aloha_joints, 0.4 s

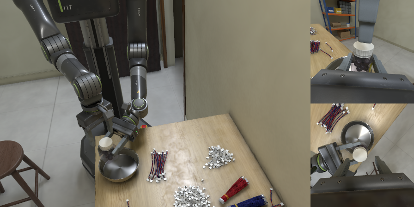R joints 57 -14 39 -2 -93 165, 633 7 921, -1 0 -100, 63 -78 0, 70. L joints 18 -6 56 -92 34 -102, 629 17 846, 72 -66 -20, -68 -74 0, 54. Torso joints 817. Camera 1336 126 1583, -78 9 -62, 17 98 -8
[0.311, -0.105, 0.984, -1.602, 0.596, -1.784, 0.49, 0.990, -0.248, 0.682, -0.040, -1.630, 2.871, 0.64, 0.817]

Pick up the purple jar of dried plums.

[0.334, -0.101, 0.957, -1.613, 0.629, -1.783, 0.40, 0.986, -0.249, 0.688, -0.041, -1.631, 2.951, 0.64, 0.817]
